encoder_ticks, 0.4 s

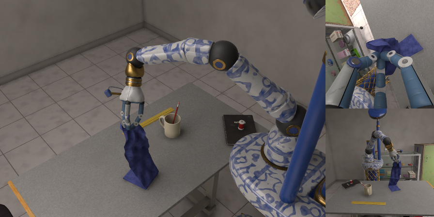R joints -36 44 -12 68 41 79 72, 481 385 318, -32 43 -84, 44 -72 -53, 0, tips 0 -7 148, 8 5 148, -5 6 147. Torso joints 583. Camera -322 909 1191, 58 -50 -64, -66 -75 -1
1640,2546,1907,2821,2517,2947,2872,0,0,-7,148,8,5,148,-5,6,147,583

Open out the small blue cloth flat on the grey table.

1659,2452,1898,2818,2654,3011,3103,42,0,23,126,-27,-16,116,28,-16,115,584
